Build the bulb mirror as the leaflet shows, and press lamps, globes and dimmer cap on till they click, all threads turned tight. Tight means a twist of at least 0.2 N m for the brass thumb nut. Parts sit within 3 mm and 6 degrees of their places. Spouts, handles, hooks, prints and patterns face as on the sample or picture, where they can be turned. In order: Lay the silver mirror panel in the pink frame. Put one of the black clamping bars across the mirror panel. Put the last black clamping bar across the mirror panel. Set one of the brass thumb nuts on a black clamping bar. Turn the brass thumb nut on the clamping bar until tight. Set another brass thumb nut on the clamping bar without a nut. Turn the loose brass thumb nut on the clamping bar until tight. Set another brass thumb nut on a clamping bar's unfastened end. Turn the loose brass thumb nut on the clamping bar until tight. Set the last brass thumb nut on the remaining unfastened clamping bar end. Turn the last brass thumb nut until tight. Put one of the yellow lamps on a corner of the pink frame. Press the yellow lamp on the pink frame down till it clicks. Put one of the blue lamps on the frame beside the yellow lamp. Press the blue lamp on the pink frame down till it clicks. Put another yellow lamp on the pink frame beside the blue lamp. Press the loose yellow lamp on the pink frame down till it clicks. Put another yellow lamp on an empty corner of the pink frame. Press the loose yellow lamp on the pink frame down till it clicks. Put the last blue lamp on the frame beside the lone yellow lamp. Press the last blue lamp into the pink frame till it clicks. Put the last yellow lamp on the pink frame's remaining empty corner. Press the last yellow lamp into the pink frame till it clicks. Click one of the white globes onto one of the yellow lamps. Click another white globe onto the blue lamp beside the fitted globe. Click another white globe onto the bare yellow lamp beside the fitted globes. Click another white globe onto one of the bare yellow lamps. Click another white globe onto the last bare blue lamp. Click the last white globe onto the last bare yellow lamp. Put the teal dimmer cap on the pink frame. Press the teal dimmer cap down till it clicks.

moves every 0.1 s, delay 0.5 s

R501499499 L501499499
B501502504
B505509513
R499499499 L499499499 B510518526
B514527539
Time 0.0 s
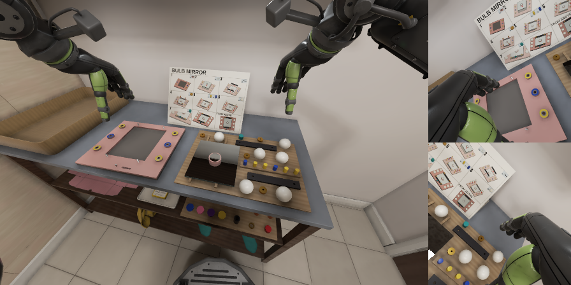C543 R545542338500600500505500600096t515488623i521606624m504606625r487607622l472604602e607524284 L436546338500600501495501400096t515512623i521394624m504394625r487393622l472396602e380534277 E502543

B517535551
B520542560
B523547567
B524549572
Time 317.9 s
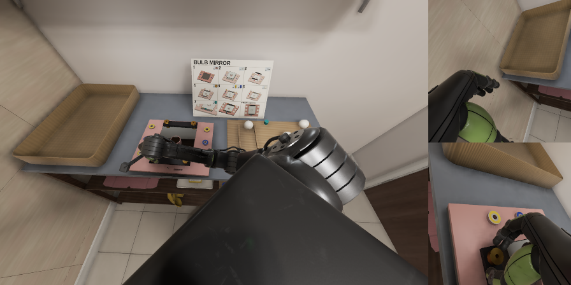C555 R432642329499600502430498571035t514522624i523572625m506572625r490540561l479540555e523618310 L378542261500600500569500428096t515512623i521394624m504394625r487393622l472396602e383530178 E456555

R550495517499502500500t500503499i500497499m500498499e546495509
R551496517499502500500t500502500m500499500e548492509
R550496518500502500500
R550496518500502500500
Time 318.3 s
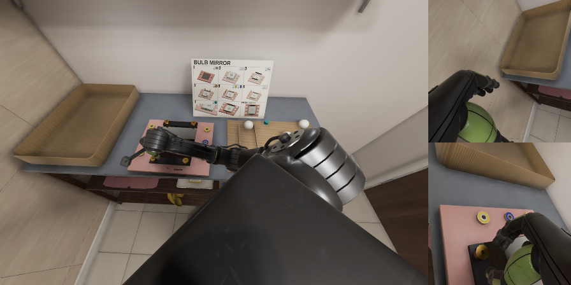C555 R438634331499600502430498572034t515523624i523571625m507571625r490541565l478539559e526617313 L378542261500600500569500428096t515512623i521394624m504394625r487393622l472396602e383530178 E456555

R551495518500502500500
R551496517500502499500
R551497518500502499500
R550497517499502500500
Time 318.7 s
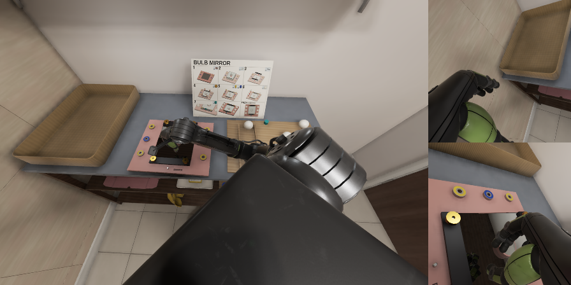C555 R458632338498600501432498573025t515527624i523566625m506567625r490540566l478539560e546615316 L378542261500600500569501428096t515512623i521394624m504394625r487393622l472396602e383531178 E456555

R551496516500502500500
R552496513500502500500
R552498508500502499500e541476470
R553501503500502499500
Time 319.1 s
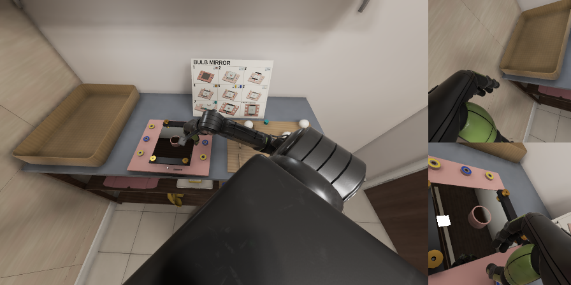C555 R480630346499600502434498575024t515527625i523566625m506566625r490540566l478539560e569608316 L378542261500600500569500428096t515512623i521394624m504394625r487393622l472396602e383530178 E456555

R554503498500503500500
R555503495
R556503494500502499500e517494446
R555503495500503498500e505506445
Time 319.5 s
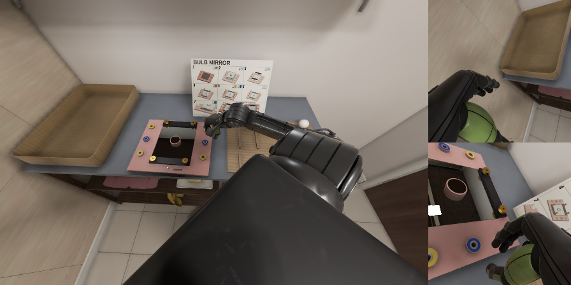C555 R502629352498600501436498577024t515527625i523566625m506566625r490540566l478539560e591594311 L378542261500600500569500428096t515512623i521394624m504394625r487393622l472396602e382530178 E456555

R554503495e495515446
R553504494500502499500e487519452
R552504494e483520460
R553504494499502499500e484516469
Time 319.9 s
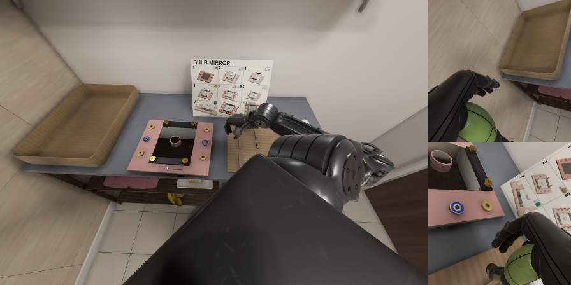C555 R525630352498600501438498578024t515527625i523566625m506566625r490540566l478539560e604588290 L378542261500600500569500428096t515512623i521394624m504394625r487393622l472396602e382531178 E456555

R552504494e485513478
R551504494500501500500e492505484
R551504495500502500500e495503489
R547505496e494506496
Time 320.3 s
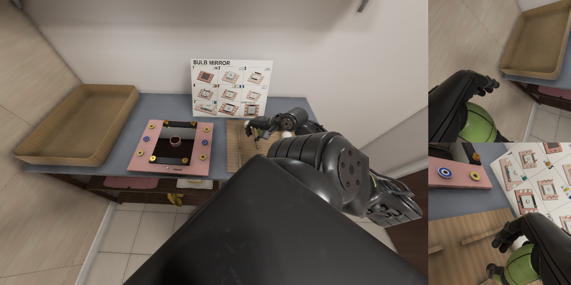C555 R548631350499600501441499580024t515527625i523566625m506566625r490540566l478539560e602592267 L378542261500600500569501428096t515512623i521394624m504394625r487393622l472396602e382531178 E456555

R539507498499501499500e497504501
R527507500
R515505501
R507502501
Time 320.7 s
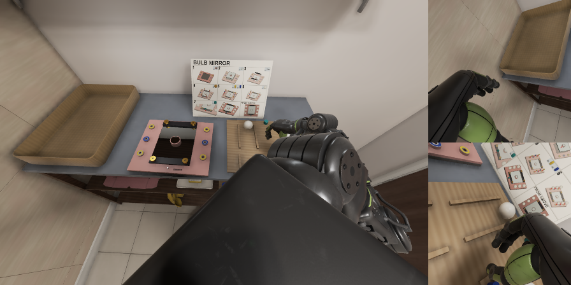C555 R571633348499600501442499582024t515527625i523566625m506566625r490540566l478539560e596598256 L378542261500600500569501428096t515512623i521394624m504394625r487393622l472396602e382531178 E456555

hold
hold
hold
hold
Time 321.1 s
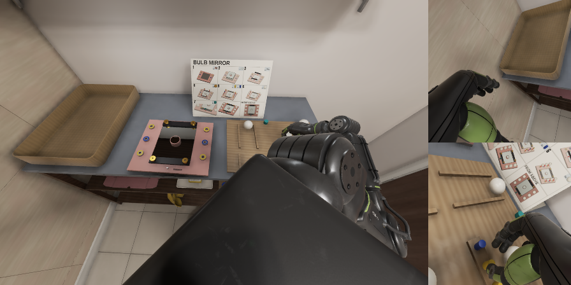C555 R588636347499600500444499583024t515527625i523566625m506566625r490540566l478539560e595599256 L378542261499600500569501428096t515512623i521394624m504394625r487393622l472396602e382531178 E456555

R499500500
R498500500
hold
hold
hold
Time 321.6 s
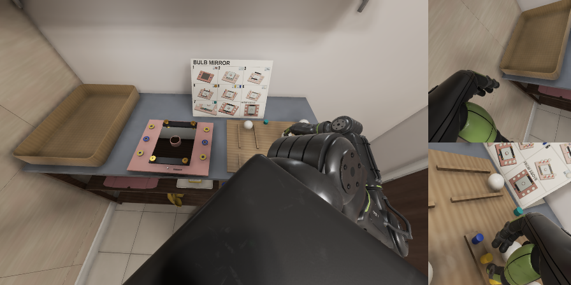C555 R590636347500600500444500583024t515527625i523566625m506566625r490540566l478539560e595599256 L378542261499600500569501428096t515512623i521394624m504394625r487393622l472396602e382531178 E456555

R500503501
R499508501501501500500t500506500i500497501m500495500
R499512500
R499513499i500496500m500495500
R499510500t500506500i500494500m500495500
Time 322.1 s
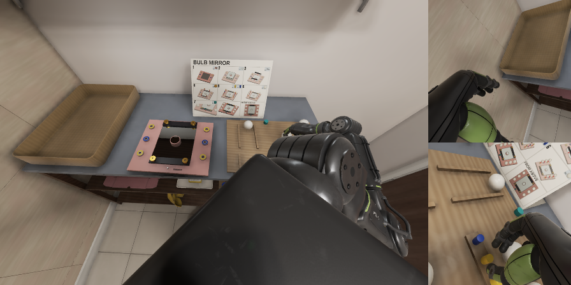C555 R590637347500600500444500583024t515527625i523566625m506566625r490540566l478539560e595599256 L378542261499600500569501428096t515512623i521394624m504394625r487393622l472396602e382531178 E456555

R500506500t500505500i500494500m500495500
Rt500505500i500494500m500494500
Rt500500499m500500499
Rt500509497i500496498m500497498l501500499
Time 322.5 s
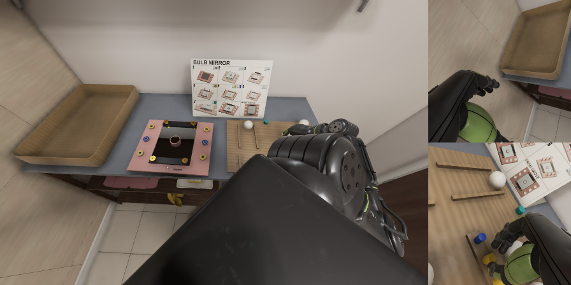C555 R590640347500600501445499583017t515531625i523564626m506563625r490540566l478539560e594600255 L378542261499600500569501428096t515512623i521394624m504394625r487393622l472396602e382531178 E456555

Rt501516495i499494498m499494497r500500497l501500497
Ri499495498
R500495500t502513496r500500497
R499490500t502513495i498493497m500494497r500500497l501501497
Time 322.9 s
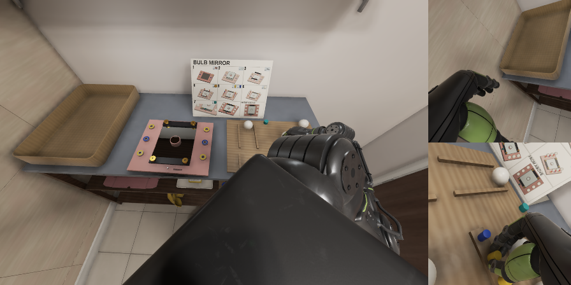C555 R590643347499600501445499583009t515535625i524559626m507558626r490540566l478539560e593601255 L378542261499600500569501428096t515512623i521394624m504394625r487393622l472396602e382531178 E456555

R499487501
R499486501r500500497
R492481502r500500497l500500498
R483477504
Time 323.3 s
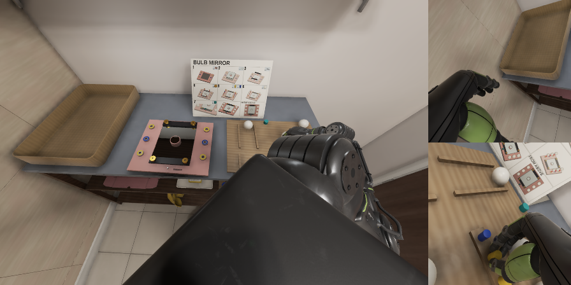C555 R590643347500600501445499583007t515537625i524558626m506558625r490540564l479539557e593601255 L378542261499600500569501428096t515512623i521394624m504394625r487393622l472396602e382531178 E456555

R470481507r500501498l500500498
R457488509
R450494510
R447495511t501513496r499501499l500501499
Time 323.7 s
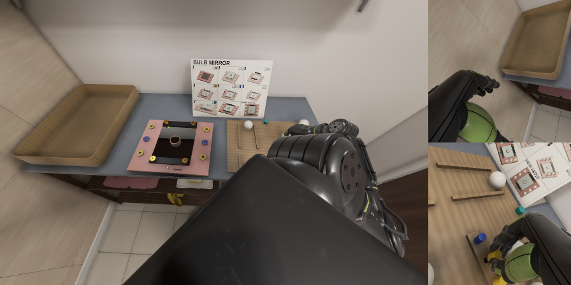C555 R589638347500600501445499583006t515537624i524558625m506558625r490540561l480540555e594600255 L378542261499600500569501428096t515512623i521394624m504394625r487393622l472396602e382531178 E456555

R447496511
R446496511
R447496511r500501499l500501499
R448496511
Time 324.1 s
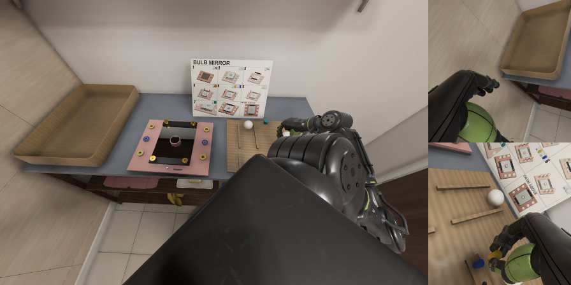C555 R577631350500600501445500583006t515537624i524558625m506558625r491540558l479540552e595599258 L378542261499600500569501428096t515512623i521394624m504394625r487393622l472396602e382531179 E456555

R447495511e484513537
R447495510r500502499
R447496510
R447496510
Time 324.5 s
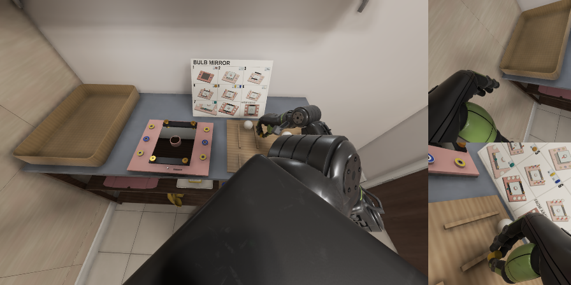C555 R554629355500600500445500583007t515536624i524558625m506558625r490541557l479541552e593604268 L378542261499600500569501428096t515512623i521394624m504394625r487393622l472396602e382530178 E456555

R447495510t502516494i498492497m500493497
R447496510t502517494
R447498509i498491497m500492497
R447499509
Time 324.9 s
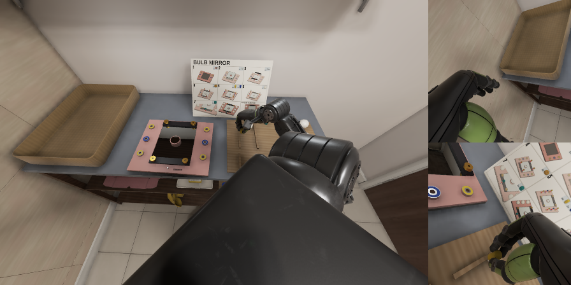C555 R531628359500600501445500584006t515536624i524558625m506558625r490542556l478541551e587609284 L378542261499600500569501428096t515512623i521394624m504394625r487393622l472396602e382530178 E456555

R447501509m499492496
R447502509
R448502508500499500500
R447502509
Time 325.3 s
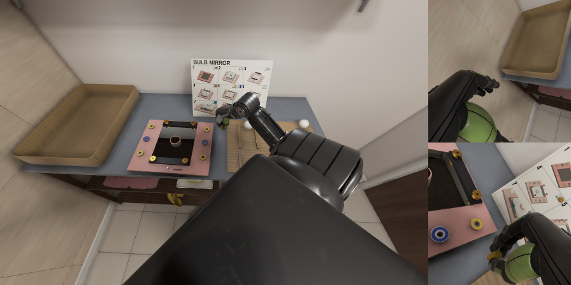C555 R508627364500600501445500584006t515537624i523558625m506558625r490543556l478541551e575612302 L378542261499600500569501428096t515512623i521394624m504394625r487393622l472396602e382530178 E456555

R447502509
R448502509
R449502509
R448502509
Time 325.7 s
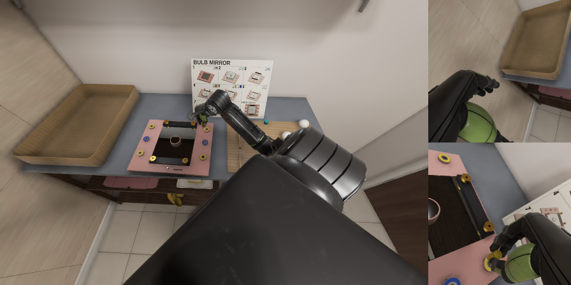C555 R485628369500600500446500584006t515537624i523558625m506557625r490543556l478541551e556614314 L378542261500600500569500428096t515512623i521394624m504394625r487393622l472396602e383530178 E456555

R448502509
R448503509
R449503508e458478506
R452504508e462474508
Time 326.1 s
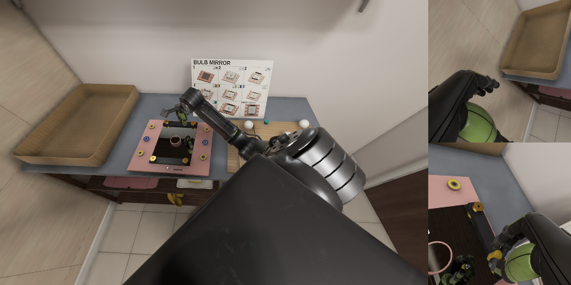C555 R462629373501600500445501584006t515537624i523558625m506557625r490543556l478541551e535613320 L378542261500600500569500428096t515512623i521394624m504394625r487393622l472396602e383530178 E456555

R460505508e466476504
R469507506e471480499
R482506503
R493504501
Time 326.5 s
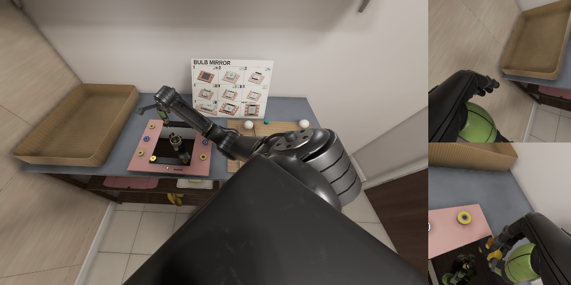C555 R438630378501600500445501584006t515537624i523558625m506557625r490543556l478541551e514607323 L378542261500600500569500428096t515512623i521394624m504394625r487393622l472396602e383530178 E456555

R499502500
hold
hold
hold
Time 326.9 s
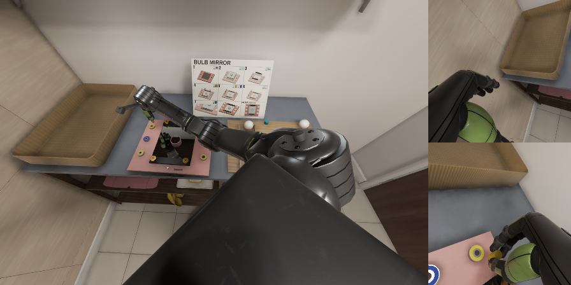C555 R420633382501600500446500584006t515537624i523558625m506557625r490543556l478541551e499596325 L378542261500600500569500428096t515512623i521394624m504394625r487393622l472396602e383530178 E456555

hold
hold
R503499500
R504499500
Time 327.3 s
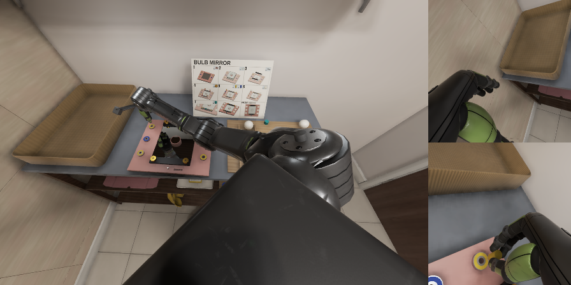C555 R417634382500600500446500584006t515537624i523558625m506557625r490543556l478541551e497595324 L378542261500600500569501428096t515512623i521394624m504394625r487393622l472396602e383530178 E456555

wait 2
Rt500517494i498490496m500493497
hold
R501500499
R500502498501500501500
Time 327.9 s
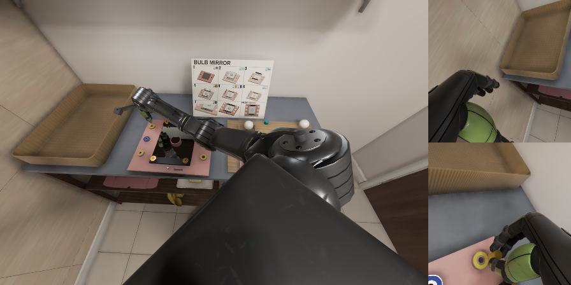C555 R418634382500600500446500584006t515537624i523558625m506557625r490543556l478541551e498595324 L378542261500600500569500428096t515512623i521394624m504394625r487393622l472396602e383530178 E456555

R500506497502500502500
R499510497502500503500
R499511497
R501510498501500501500
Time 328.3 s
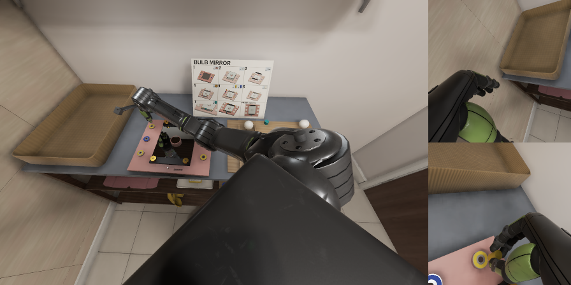C555 R418634382500600500446500584006t515537624i523558625m506557625r490543556l478541551e498595324 L378542261500600500569500428096t515512623i521394624m504394625r487393622l472396602e383530178 E456555

R501506499
R502504500
hold
hold
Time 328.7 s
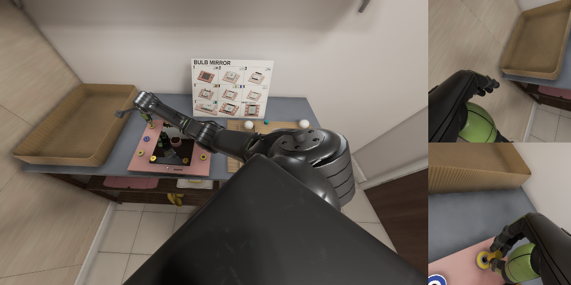C555 R417637381498600502446497584006t514537624i523557625m506557625r490543556l478541551e499598323 L378542261500600500569500428096t515512623i521394624m504394625r487393622l472396602e383530178 E456555

Rt502514495i499493497m500494497
Rt501505499i500497499m500498499
Rt500499500i500501500m500501500
Rt500497500i499503500m500503500
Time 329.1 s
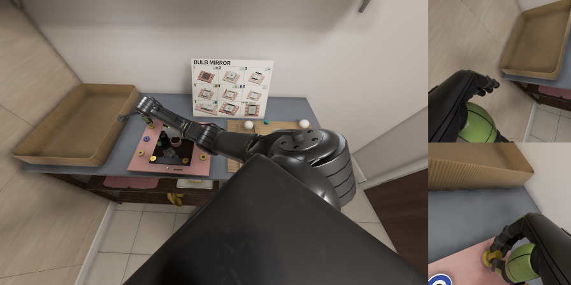C555 R417641381497600503446495584006t514537624i523557625m506557625r490543556l478541551e499599322 L378542261500600500569500428096t515512623i521394624m504394625r487393622l472396602e383530178 E456555

R501500500t500495500i499505500m500505500
Rt500493500i500507500m500507500r500499502l501498502
Rm500505500r500498506l500498505
Rt500497500i501502500m500502500r500498504l500499504
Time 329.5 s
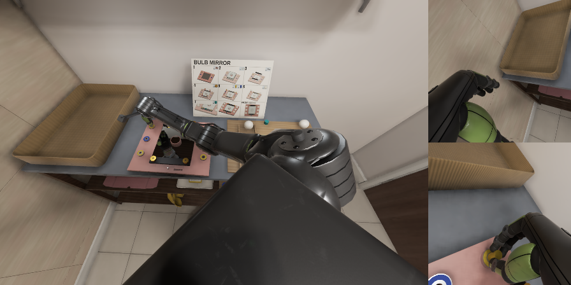C555 R417641381497600503446495584007t515536624i524558625m506558625r490543556l478541551e499599322 L378542261500600500569500428096t515512623i521394624m504394625r487393622l472396602e383530178 E456555

Rr500498506l500501504
R502494499i500499500r500499505l501500504
R501490500r500499505l501499504
R500487503499500500500r500500502
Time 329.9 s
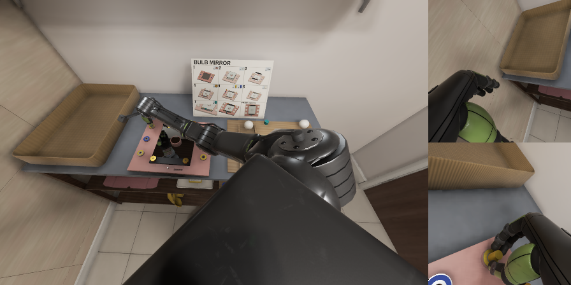C555 R417641381497600503446496584017t515531625i523563625m506563625r490543556l478541551e499599322 L378542261500600500569500428096t515512623i521394624m504394625r487393622l472396602e383530178 E456555

R499486506499500499500r500500501
R497491510499500498500
R495498512498500498500
R496504509498500498500
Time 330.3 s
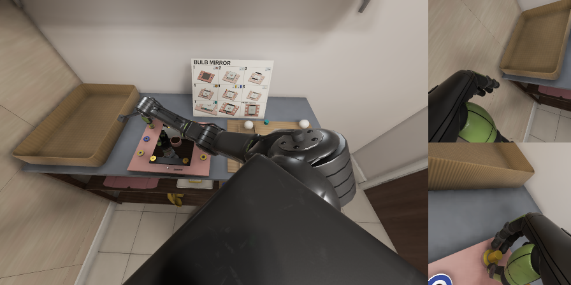C555 R417640381497600503446496584022t515528625i524565625m506565625r490540563l478540557e499599322 L378542261500600500569500428096t515512623i521394624m504394625r487393622l472396602e383530178 E456555

R500508504
R504511501
R506517499t500501500
R506521499
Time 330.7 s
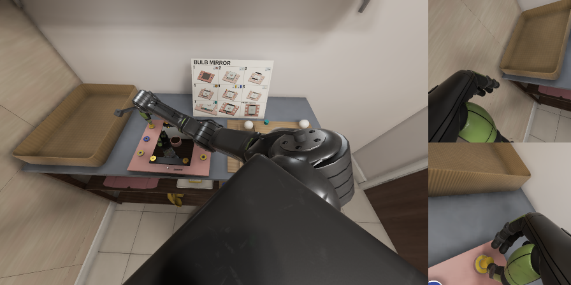C555 R416636384498600502446498584022t515528625i524565625m506565625r490540566l479539559e496595324 L378542261500600500569501428096t515512623i521394624m504394625r487393622l472396602e383530178 E456555

R506523500t500501500
R506523500
hold
hold
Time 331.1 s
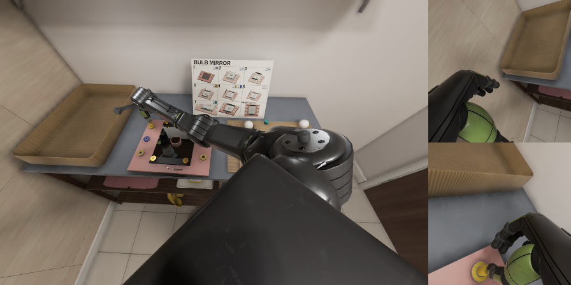C555 R414637387500600500446500584022t515528624i524565625m506565625r490540566l479539559e493590325 L378542261500600500569501428096t515512623i521394624m504394625r487393622l472396602e383531178 E456555

Rt500500501
R506521501
R504510501t500500502
R502498502
R505492501
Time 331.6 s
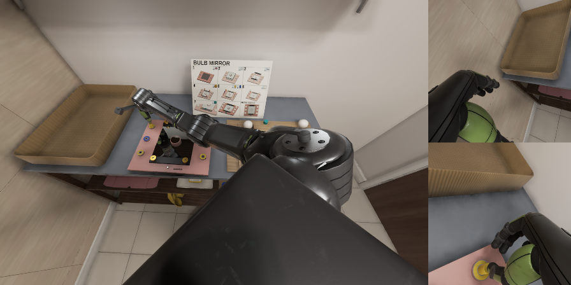C555 R414638387499600500445499584021t515529623i524565625m506565625r490540566l479539559e491590326 L378542262499600501569501428096t515512623i521394624m504394625r487393622l472396602e382531180 E456555

R512489498
R526486493t500500499
R538485491t500498499i500501500m500501500
R547489490
R551494489
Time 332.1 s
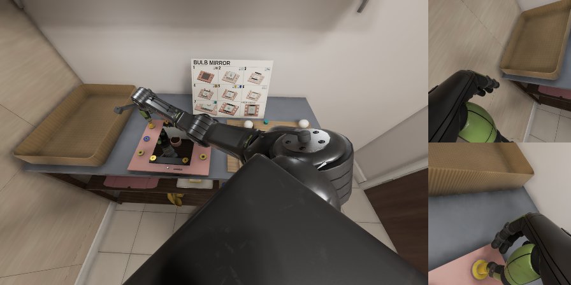C555 R414637387501600499446501584021t516529625i524565625m506565625r490540566l479539559e492589326 L378542261500600500569500428096t515512623i521394624m504394625r487393622l472396602e383530179 E456555

R553496489499499500500m500501500e548520501
R554496489
R554496489
R555496488
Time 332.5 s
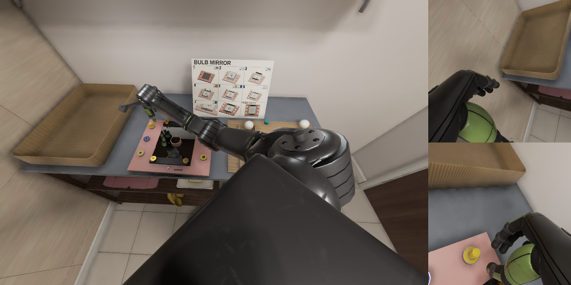C555 R425632384500600501446500584021t515529625i524565625m506565625r490540566l479539559e503598326 L378542261500600500569500428096t515512623i521394624m504394625r487393622l472396602e383530178 E456555

R554495488
R554496489
R554496489
R554496489
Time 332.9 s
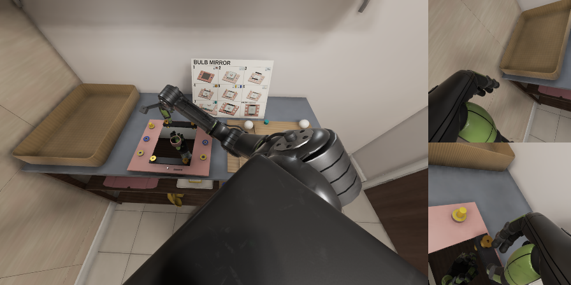C555 R446630379500600501445499583024t515527624i524566625m506566625r490540566l479539559e524608325 L378542261500600500569500428096t515512623i521394624m504394625r487393622l472396602e383530178 E456555

R554496489
R554497488
R554499488
R554500488
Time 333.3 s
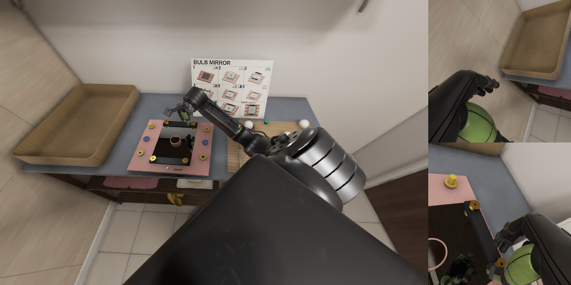C555 R470628373500600501445499583024t515527624i524566625m506566625r490540566l479539559e545612322 L378542261500600500569500428096t515512623i521394624m504394625r487393622l472396602e383530178 E456555

R554502488
R554503488
R554504487500500500500
R554504487
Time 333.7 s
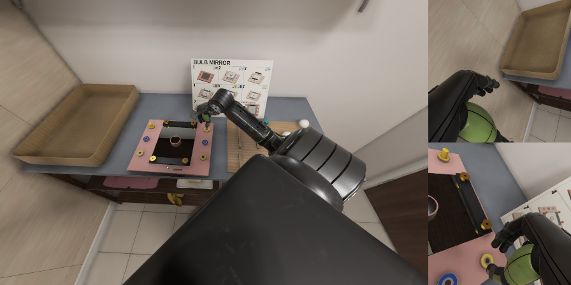C555 R493627368500600500444500583024t515527624i524566625m506566625r490540566l479539559e567610314 L378542261500600500569500428096t515512623i521394624m504394625r487393622l472396602e383530178 E456555

R554503488
R553503488e516490456
R553504487e512490458
R554504487e510488460
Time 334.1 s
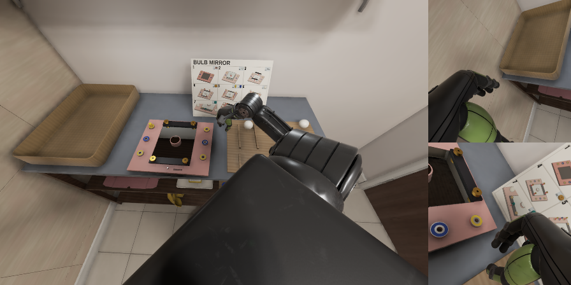C555 R516628363500600500444500583024t515527624i524566625m506566625r490540566l479539559e586605299 L378542261500600500569500428096t515512623i521394624m504394625r487393622l472396602e382530178 E456555

R553504488
R553504488500499499500e501492469
R549505488e494502474
R544507489e494502480
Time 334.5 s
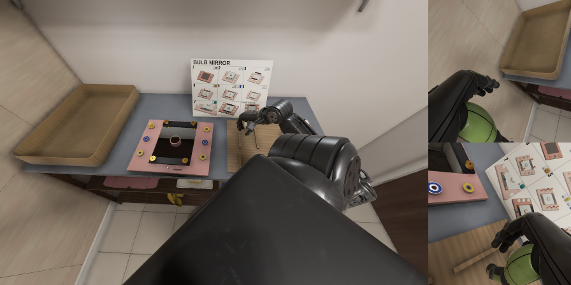C555 R539629357499600500444499583024t515527624i524566625m506566625r490540566l479539559e596601279 L378542261500600500569500428096t515512623i521394624m504394625r487393622l472396602e382530178 E456555

R536509491e494504487
R527510493e491509492
R516508496e492508497
R509505498
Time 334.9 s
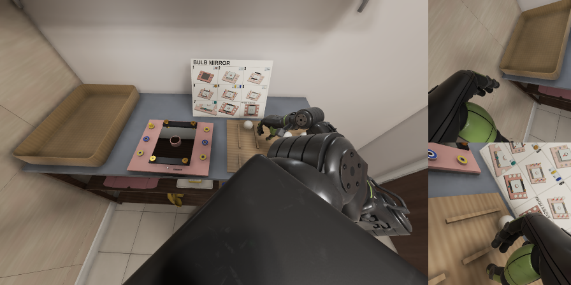C555 R562631352500600500443500582024t515527624i524566625m506566625r490540566l479539559e599596263 L378542261500600500569501428096t515512623i521394624m504394625r487393622l472396602e382531178 E456555

hold
hold
hold
hold
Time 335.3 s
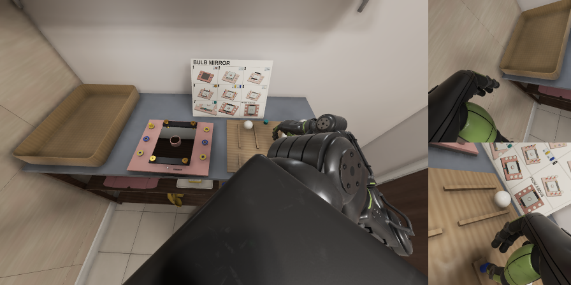C555 R578635348500600501443499582024t515527624i524566625m506566625r490540566l479539559e595598256 L378542261500600500569501428096t515512623i521394624m504394625r487393622l472396602e382531179 E456555

hold
R498499500
hold
hold
hold
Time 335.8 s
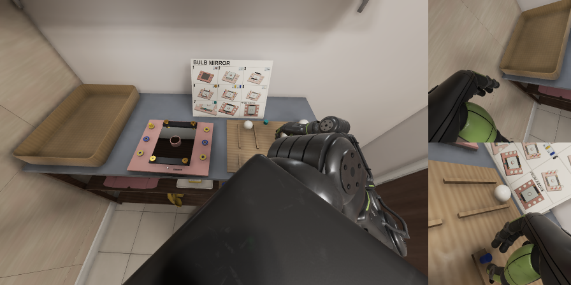C555 R581636348500600500443500582024t515527624i524566625m506566625r490540566l479539559e594599255 L378542261499600500569501428096t515512623i521394624m504394625r487393622l472396602e382531178 E456555

R499504500
R499509500t500506500i500495500m500495500
R500513499
R499515499499500501500i500495500m500495500
R499511500t500505500i500495500m500495500
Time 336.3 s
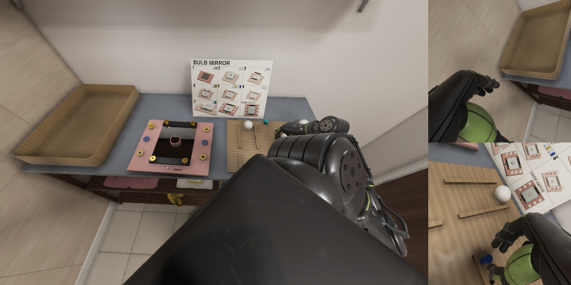C555 R580636348500600500443500582024t515527624i524566625m506566625r490540566l479539559e594599255 L378542261499600500569501428096t515512623i521394624m504394625r487393622l472396602e382531178 E456555

R500506500t500504500i500495500m500495500
Rt500504500i500495500m500495500
R500500500t500500499i500496500m500500499
Rt500507498i499497499m500497499
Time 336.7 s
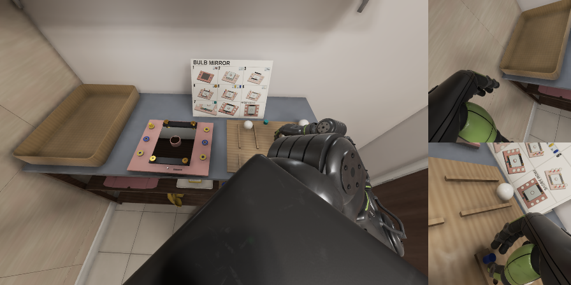C555 R580640347500600500443500582017t515531625i524562625m506563625r490540566l479539559e593600255 L378542261499600500569501428096t515512623i521394624m504394625r487393622l472396602e382531178 E456555

Rt501514495i499495497m500494497r500500497l500500498
Rt502516495i498494497m500493497
Rt502512496i499495498m500494497r500500497l501500497
R500497500r500500497l501501497
